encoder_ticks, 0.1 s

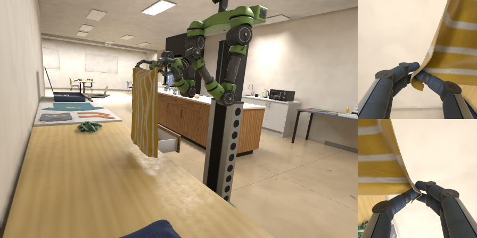R joints -14 0 141 -11 -97 10, 574 -153 1354, 100 -1 -9, 9 0 100, 0, tips 0 -5 142, 12 5 145, -12 3 144. L joints -14 1 140 -10 -96 9, 577 148 1354, 100 -1 -8, -8 0 -100, 0, tips 0 3 141, 12 -4 144, -12 -6 144. Torso joints 835. Base. Camera 1052 1108 1309, -54 -82 -21, -84 53 7
1884,2052,3648,1926,947,2158,0,0,-5,142,12,5,145,-12,3,144,1885,2055,3643,1935,952,2148,0,0,3,141,12,-4,144,-12,-6,144,835,0,0,2048

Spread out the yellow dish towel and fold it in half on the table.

1886,2054,3645,1928,948,2157,0,0,14,130,12,-12,136,-12,-11,137,1885,2057,3640,1935,953,2148,0,0,-14,131,12,10,136,-12,8,137,835,-51,18,2047
